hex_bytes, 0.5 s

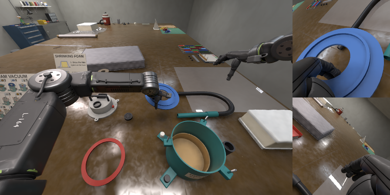R 345 214 409, -6 97 25, -20 -26 95, 81, tips 13 -10 103, 18 89 104, 3 90 105, -11 90 102, -24 88 86. L 61 397 369, 3 99 -13, -34 -11 -93, 47, tips 14 -11 104, 19 -73 105, 5 -68 105, -9 -36 47, -18 -35 42. Base. Head 0 43. Camera 567, 0 68 73, 100 0 0

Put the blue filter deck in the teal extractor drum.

800800800800800800000800800800800800800800800800800800800800800800BCFCB75B0739883B519AF800800800800800800800800800800800800800800800800800800800800
